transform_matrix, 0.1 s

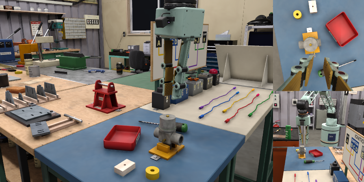R 862 -476 184, 0 7 -100, 27 96 7, 30. Camera 273 -836 359, 73 63 -25, 65 -76 -1
matrix: -0.964 0.266 0.000 0.862 0.265 0.962 0.070 -0.476 0.019 0.068 -0.998 0.184; gripper: 0.030

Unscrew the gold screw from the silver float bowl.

matrix: -0.825 0.566 -0.002 0.839 0.565 0.824 0.041 -0.484 0.025 0.033 -0.999 0.191
